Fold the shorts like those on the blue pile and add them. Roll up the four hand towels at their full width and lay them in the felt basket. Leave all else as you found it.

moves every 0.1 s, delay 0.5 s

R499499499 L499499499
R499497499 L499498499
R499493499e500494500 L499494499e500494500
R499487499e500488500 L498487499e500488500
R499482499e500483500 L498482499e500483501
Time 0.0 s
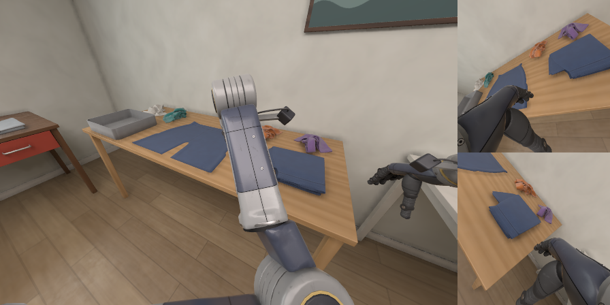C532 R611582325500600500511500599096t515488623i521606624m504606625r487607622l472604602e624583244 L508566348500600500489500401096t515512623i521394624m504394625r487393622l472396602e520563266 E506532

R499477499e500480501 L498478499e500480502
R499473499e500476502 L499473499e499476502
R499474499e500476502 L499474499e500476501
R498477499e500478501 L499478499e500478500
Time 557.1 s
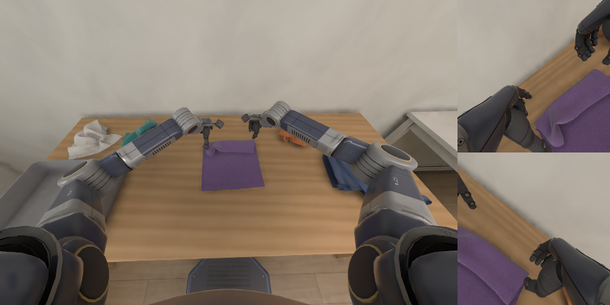C551 R529632386491600502487497599034t515522624i521571626m504571625r487572622l472574609e593579302 L476629378509599506489507401072t515513623i516395624m506456575r490460566l479461560e407590299 E500552

Li501500500m499500508r500501503
R500499499 Li503500500m498492527r500502517l501503508
Li505499500m498466546r497482545l499494533
Lm498443541r495447552l495465548
Lm499445523r496434536l490437535
Lm501472505r500449512l492444513
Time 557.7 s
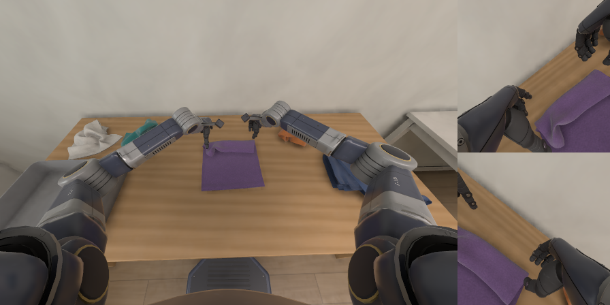C551 R529632386491600502487497599034t515522624i521571626m504571625r487572622l472574609e593579303 L476629378509599506490507401072t515513623i516395624m506456575r490460566l479461560e407591300 E500552

Lm500487500r502480499l497465494
Lm500495500r501492499l501487494
hold
hold
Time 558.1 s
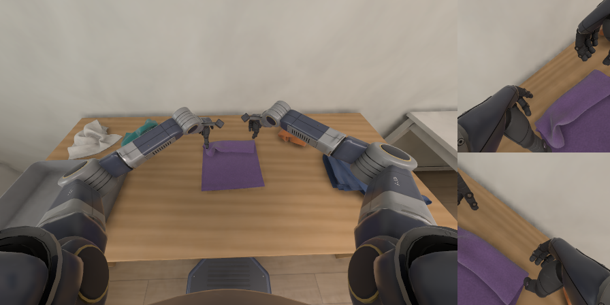C551 R529631386491600502487497599034t515522624i521571626m504571625r487572622l472574609e593579303 L477629378509599506490507401087t515513623i520394624m504428620r488446610l479457592e407591300 E500552

hold
hold
hold
hold
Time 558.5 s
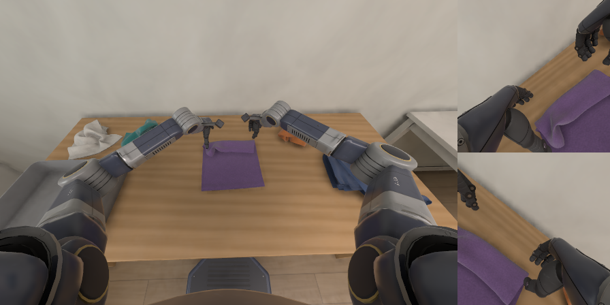C551 R529631386491600502487497599034t515522624i521571626m504571625r487572622l472574609e593579303 L476629378509599506490507401096t515513623i521394624m504395626r487396622l471399604e407591300 E500552

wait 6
R502499499 L503502496506500499500t500495501i500504501m500502499r500502500l500501501
R503499500e500497501 L506504492511500499500t500490502i500510502m500510500r500510500l500507504
R503499500e500497501 L508505491513500499500m500512500r500512500l500508504
R503499500e500497501 L509505491514500498500t500493500i500507500m500511500r500511500l500508504
R504500501 L508505491514500498500t500496500i500504500m500505500r500504500l500503501
R504500501 L508505491514500498500t500496500i501504500m500503500r500503500l500502501
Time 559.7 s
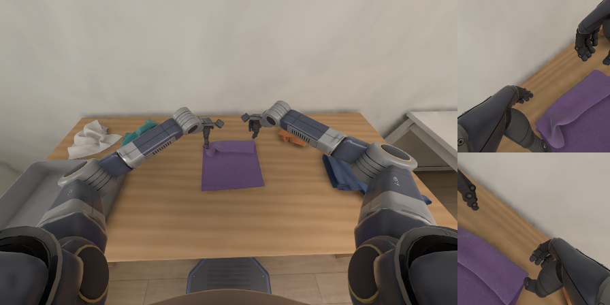C551 R529631386491600502487497599034t515522624i521571626m504571625r487572622l472574609e593579303 L477629378509599507490508401096t515513623i521394624m504394625r487393622l472396602e407591299 E500552

R504499500 L508505492514500498500i500502500l501502501e504521481
R503499500 L508506492513500498500t500490501i500505501m500504500r500506500l500504501
L507511495508500499500t500496500i500505500m500505500r500504500
L505518500t500497500r500504500l500503501
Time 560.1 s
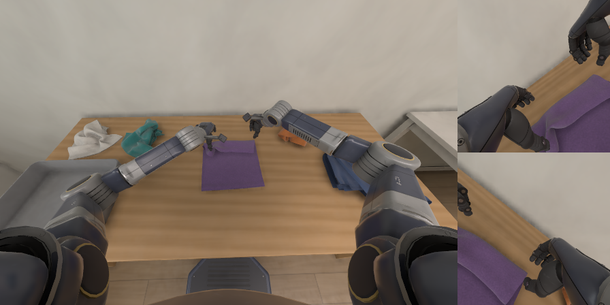C551 R530631387491600502487497599034t515522624i521571626m504571625r487572622l472574609e594578303 L480632375512596527490528405082t515502625i520405625m504406625r487406622l472404607e406599293 E500552

L505520502t500499499
L504520502t500496500m500502500r500504500l500503501
L502519500t500483499i500507500m500505499
L500516499t500498500i500501500m500501500e503503498
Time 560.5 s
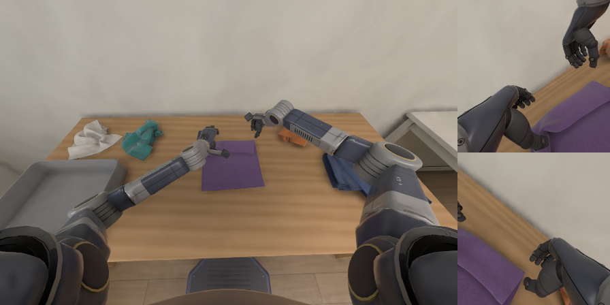C551 R532632387491600502487497599034t515522624i521571626m504571625r487572622l472574609e595578302 L484634373515588545491546412072t515496625i521409626m504409625r487409622l473409608e408609284 E500552

L493509499t500486499i500509500m500505500l500501500
L486502501t500506500i500499500m500500501
L483499502
L483499502i500497500
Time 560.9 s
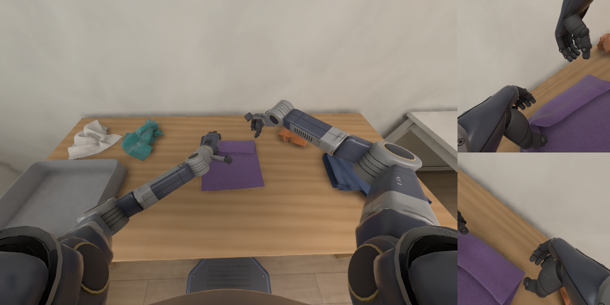C551 R532632387491600502487497599034t515522624i521571626m504571625r487572622l472574609e594578302 L486642374514588546491547412066t515493624i521412626m504413625r487412622l472411609e411614281 E500552

L483500501
L483500501
L484499501
L485498500t500497500i500503500m500504500r500504500l500503500
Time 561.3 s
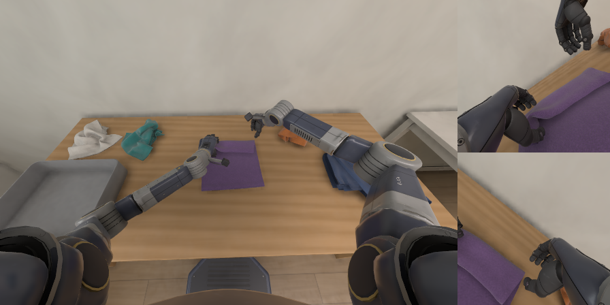C551 R532632387491600502487497599034t515522624i521571626m504571625r487572622l472574609e594578302 L482647374514588546491547412052t515484624i521418626m504417625r487415622l472414610e411614279 E500552

L490493497t500495500i500502500m500502500r500506500l500505500e490492500
L495487494t500486499i500506500m500504499r500506500l500505500
L498484493t500498500i500501500m500501500
L498485493t500491499i500506499m500505499r500505500l500505500
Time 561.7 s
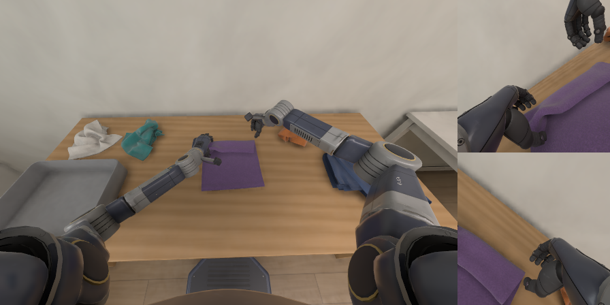C551 R532632387491600502487497599034t515522624i521571626m504571625r487572622l472574609e594578302 L475647375515588546491547412060t515490624i521416626m504416626r487415622l472413609e407613276 E500552

L500491495t500506500i500499500m500501500r500498500l500498500
Li500499500
L500499499i500498500m500498500
hold
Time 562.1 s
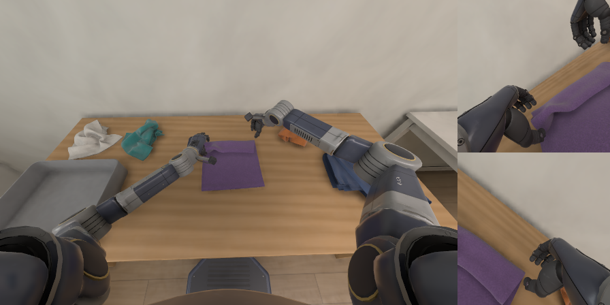C551 R532632387491600502487497599034t515522624i521571626m504571625r487572622l472574609e595578302 L471643374515588546491547412048t515482624i521420626m504419625r487421622l472419610e402611275 E500552

hold
L500499499
L500498499
hold
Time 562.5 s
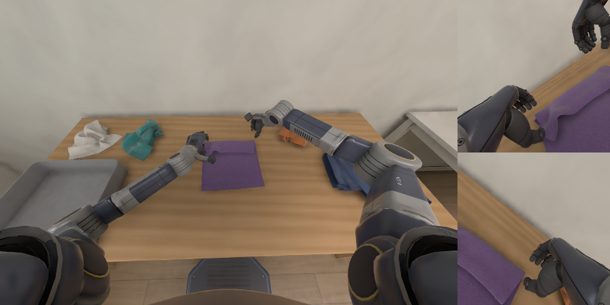C551 R532632387491600502487497599034t515522624i521571626m504571625r487572622l472574609e594578302 L471640373514588546491547412050t515485624i521420625m504421625r487420622l472418610e401610275 E500552

hold
L500499499
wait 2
R498500493505501500500t500496500i500504500m500504500r500504500l500504500 L504495503496500501500t500495500i500505500m500505500r500505500l500503500
R495502486509501501500 L509490507492499501500
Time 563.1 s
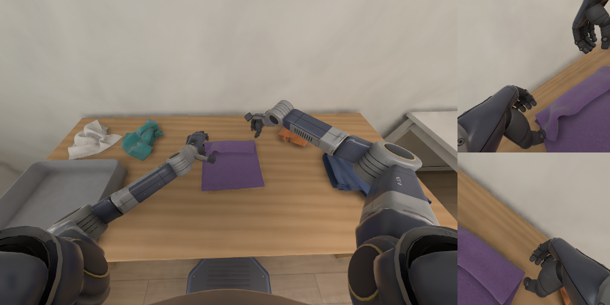C551 R532632387491600502487497599034t515522624i521571626m504571625r487572622l472574609e594578302 L471640373514588546491547412052t515487624i521420625m504420625r487419622l472417610e401609275 E500552

R494502484511501502500 L511488508491499501500t500498500i500500501m500499500l500504500
R495502484511501502500l500501500 L511489507491499501500t500492500i500503500m500501500
R494502484510501501500 L511489507491499501500t500499500i500501500
R494502486508501501500t500502500i500499500r500497500l500497500 L510489508491500501500t500494499i500505499m500503500r500503500l500504500
R496503498501500500500t501506499i500496499m500498499 L505495513490500502500t500499500i500503500m500502500l500502500
R498504512492499499500t500502500i500498500m500497500 L501501516489501502500t500495500i500503500m500501500l500503500e510476525
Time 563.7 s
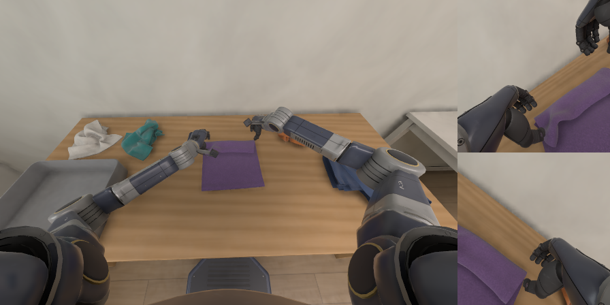C551 R530632384490599511488488598040t515519624i521574626m504575625r487575622l472578609e597580300 L473637375513591539492540409044t515483624i521424625m504424625r487423622l472420610e401605281 E500552

R499503519488499498500t500505500i500497500m500498500 L500503518488501501500t501486497i500507499m500504499
R499502517489499499500t500499500i500500501m500498500e485479522 L499503517489501501500t500499500i500501500m500501500
R499500509493499500500t500499500m500499500 L500501510493501500500t499505500i500499500m500502500
Ri500501500 L500499502498500500500t499509502
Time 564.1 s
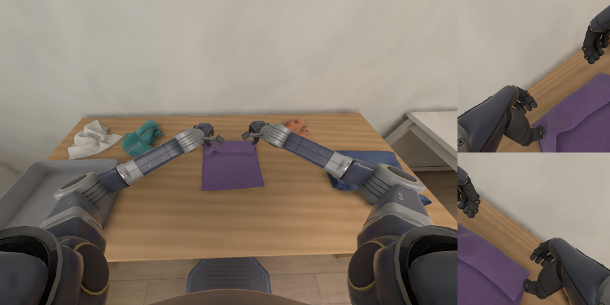C551 R528633379488596524490475596040t515519624i521574626m504575625r487574622l472577609e600588293 L477633378511596525492526404039t515479624i521426625m504424625r487425622l472423610e404597293 E500552

R500498498
hold
hold
hold
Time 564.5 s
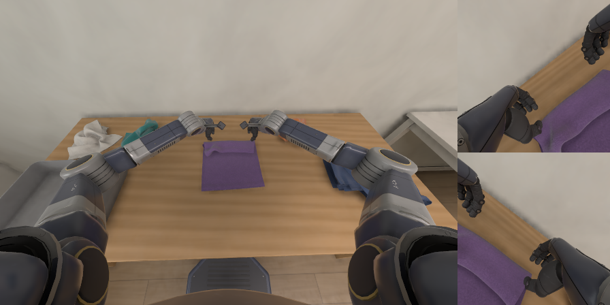C551 R528635386490599508488490599034t515523624i521572626m504573625r487573622l472575609e595581300 L478635385509599509490509401028t516471623i521431625m504427625r487427622l472425610e409588302 E500552

hold
R499500499 L500500499
hold
hold
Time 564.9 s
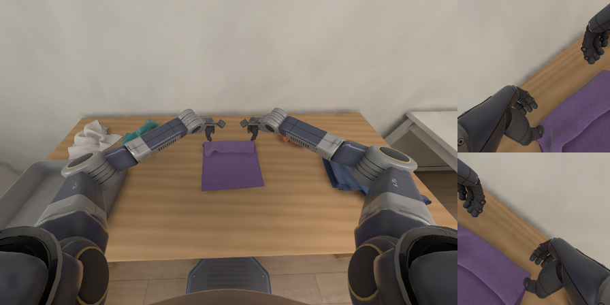C551 R528635386490599508487491599036t515521624i521572626m504572625r487573622l472575609e594580302 L478635385509599508490509401036t515479624i521428625m504427625r487427622l472425610e410587303 E500552

hold
B496500500
B484498500
B468496501
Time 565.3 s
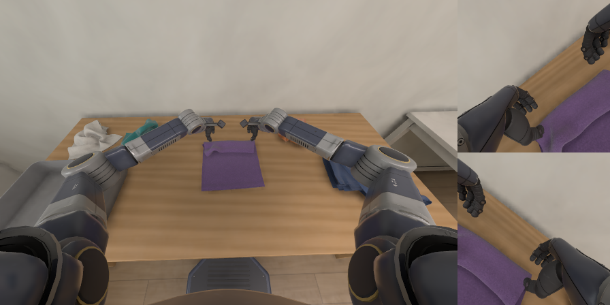C551 R527635386490599508487491599036t515521624i521572626m504572625r487573622l472575609e594580302 L478635385509599508490509401036t515479624i521428625m504427625r487427622l472425610e410587303 E500552

B456495501
B451495501
B455495501
L499502502 B467496501
B484498500
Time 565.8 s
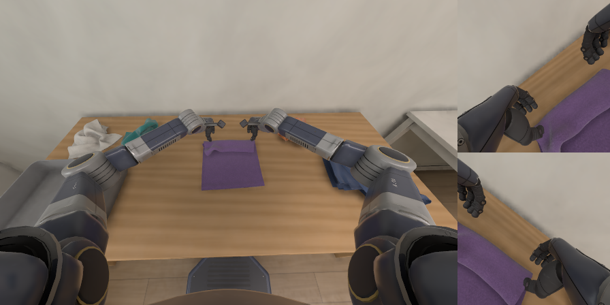C552 R527636385490599507487492599036t515521624i521573626m504572625r487573622l472575609e594580300 L478636385510599507490508401036t515479624i521428625m504427625r487427622l472425610e410587301 E500552

R500504506
hold
hold
hold
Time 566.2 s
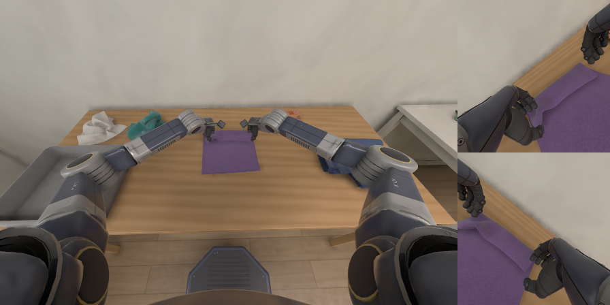C551 R527634386490599508487490599036t515521624i521573626m504572625r487573622l472575609e594580304 L478634386509599509490510401036t515479624i521428625m504427625r487427622l472425610e409587305 E500552

hold
hold
hold
hold
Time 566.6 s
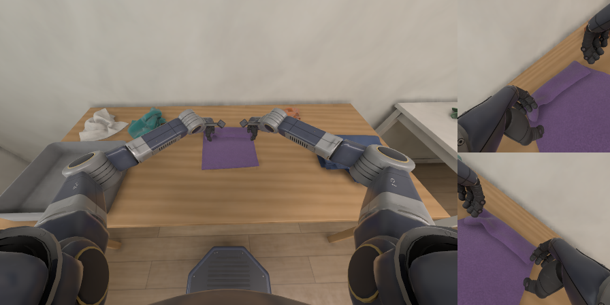C551 R527636386490599507487492599036t515521624i521573626m504572625r487573622l472575609e593580301 L478636386509599508490509401036t515479624i521428625m504427625r487427622l472425610e410587303 E500552

hold
R499499489500501500500t500498500i500501500m500502500r500502500l500501500 L498500487500497500500t500502500i500498500m500498500r500499500l500498500
R498500480500502500500t500493500i500507500m500508500r500507500l500506500 L495500475499493500500t500507500i500492500m500493500r500493500l500493500
R497501476499503500500m500507500 L494500472499492500500
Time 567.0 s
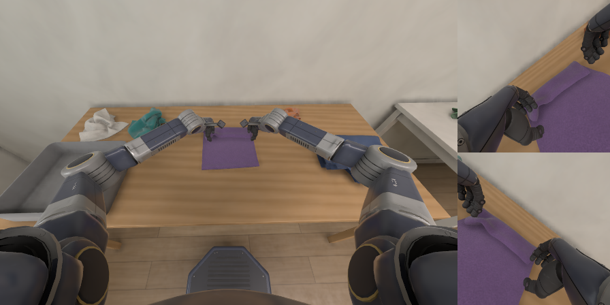C551 R528635386490599508488491599036t515521624i521573626m504572625r487573622l472575609e594580302 L477635386509599508490509401036t515479624i521428625m504427625r487427622l472425610e409587304 E500552

R497501477499503499500l500506500 L494501473499492500500i500495500e492506491
R497501478499502499500 L495502473499492500500
R497502478498502500500t500497500i500503500m500503500r500503500l500503500e504502496 L495502474499493500500t500504500i500497500m500497500r500497500l500497500
R499506480t500489500i500510500m500510500r500511500l500510499e503502496 L497506478498496500500t500511500i500490500m500490500r500490500l501493500
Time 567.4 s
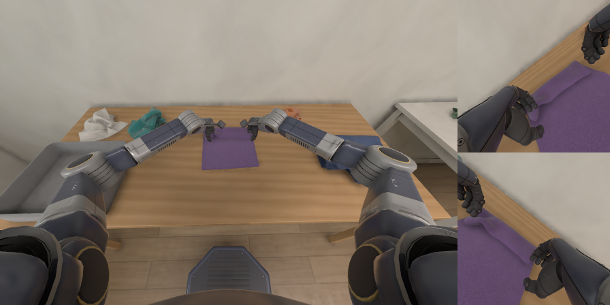C551 R527635384490599507488491599036t515521624i521573626m504572625r487573622l472575609e594581301 L477635383509599508492509401037t515479624i521428625m504427625r487427622l472425610e409588302 E500552

R500510484498500500500m500510500 L500510483
R501513485 L501512485498500500500
R501514486498500499500t500498500m500502500r500502500l501499501 L501514486498500500500l500497499
R501519490t500495500i500505500m500505500r500505500l500503499 L500519490498500500500t500505500i500495500m500495500r500495500l499493497
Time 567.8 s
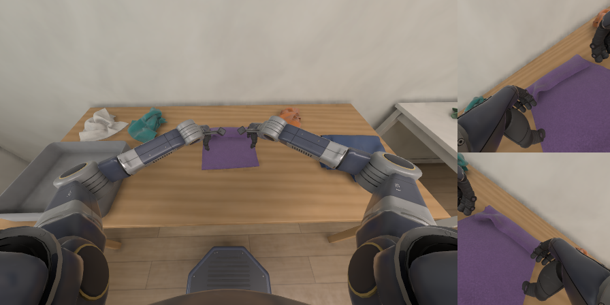C551 R526635376491599507492492599049t515515624i521579626m504579625r487579622l472582609e597583298 L475636373509599508503508400050t515485624i521421625m504421625r487420622l472418610e405591297 E500552

R500524494499500500500l500504499 L501524494i500495500e502508495
R500521497 L500521497
R501515499499500500500 L500515498499500500500
R500510499 L500510499
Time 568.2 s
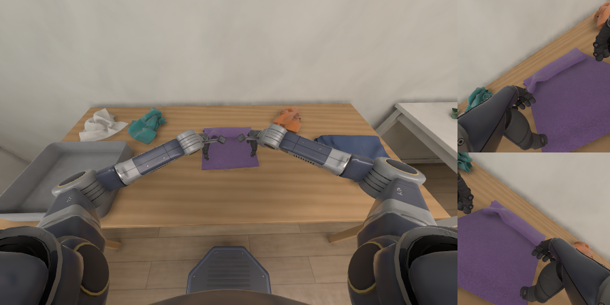C551 R526640368491599505493495600069t515505624i521589626m504589625r487590622l472592608e599585295 L474640364509599506508505400069t515495624i521411625m504411625r487411622l473412609e403595294 E500552

R499507499 L500507499
L500504499
L500502499t501500500m500499501
Rt501499500
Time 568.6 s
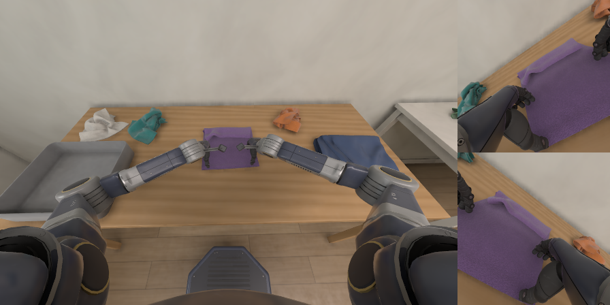C551 R526649365491600503493497600078t515500624i521593626m504593625r487594622l472595607e598590293 L474649361509600504508503400079t514500624i521406625m504407625r487406622l473408608e404599291 E500552

hold
hold
R500502498t501504500m500499500r501494500l500495502e501498501 Lt500496500i500503500m500501500r500506500l500502501
Rt501510501i500497500m500497500 L500502498t501489501i500506501m500503500
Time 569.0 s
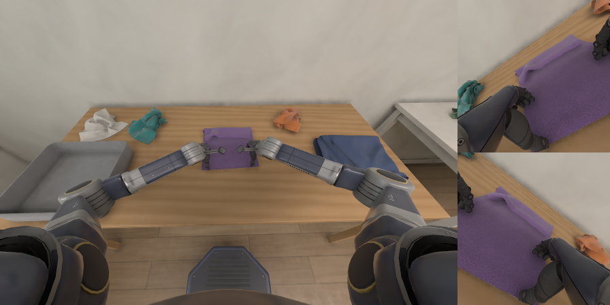C551 R526652365491600502493497600078t514500624i521593626m504594625r487594622l472596607e598592293 L474652361509600503508503400079t515500624i521406625m504406625r487406622l473408608e404600291 E500552

R500502497t501517500i500493500m500495500 L500502497t501482501i500510501m500505500r500506500
Rt501520500i500491500m500494500r500498500l501498501 L500502497t501481500i500509501m500506500r500504500l500502500
R500502498t501517499i500491500m500493500r500497500l501497501 Lt501484500i500507500m500506500
R500502498t500515499i500491500m500491500r500493500l500493501 L500503498t500487498i500507499m500507499r500505500l500504500
R500502497501500500500t500511498i500491499m500490499r500491500l500491500 Lt500488498i500509499m500509500r500508500l500507500
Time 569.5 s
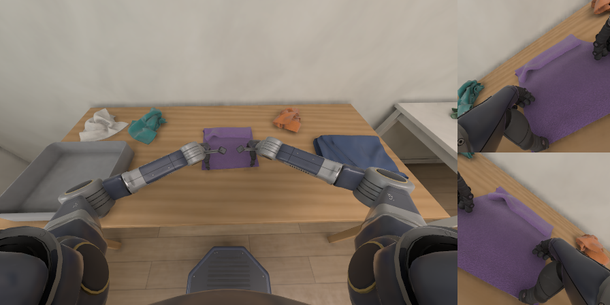C551 R526652365491600502493497600078t515500624i521593626m504594625r487594622l472595607e598591293 L474652361509600503508503400079t515500624i521407625m504407625r487407622l473409608e404600291 E500552

R501502497t500506499m500491500r500491500l500491500 L500502497501500501500i500508499m500510500r500510500l500509500
R501502497t499501499i500495499m500493500r500491500l500492499 L500502497t500496499i500506499m500508500r500510500l500509500
R500501497t499499500m500495500r500493500l500494500 L500502497m500506500r500507500l500507500
R500501497t499496501i500499500m500497500r500497500l500498500 L500501497t500503501i500501500m500503500r500503500l500502500
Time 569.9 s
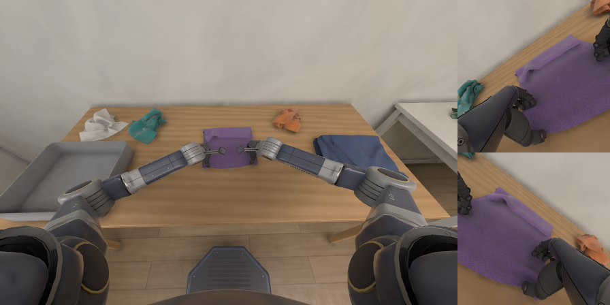C551 R526652365491600502493497600055t516517624i521585626m504589625r488588622l473590609e598591293 L474652361509600503508503400056t516485625i521417626m504411625r487413622l473412609e404601291 E500552

R500501496500500500500t499493502i500500501m500498501r499500500l500501500 L500501497t499506501i500499500r500499500l500499500
Rt499492502i500501501m500499501r500502500l500503500 L500501496t499508502i500497501r500497500l500497500
R501501496t499495501i500498501m500497501r500499500l500500499 L500501496500500500500t499504501i500500501m500503501r500499500l500499500
R501502496500500500500t500502500i500498500m500499500r500496500l500496500 Lt500498500i500501500m500500501r500504500l500504500
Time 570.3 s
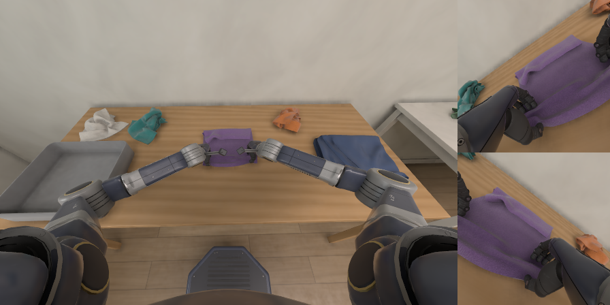C551 R526652364491600503493496600036t516526623i521576625m504579625r488578622l473579609e598592292 L474652360508600504508504400036t516474623i521425625m504421625r487423622l473421609e404601290 E500552

Rt500508498i500495499m500498499 L500502497501500500500t500491499i500505500m500502500
R500502497501500500500t501514497i500493498m500496499r500496500l500496500 L500502496t501484497i500508499m500504499l500504500
R500502497t501516496i500492498l500498500 Lt501483496i500509498r500502500l500502500
R500501497m500496500 L500501497t501487496i500508498m500506499r500503500l500503500
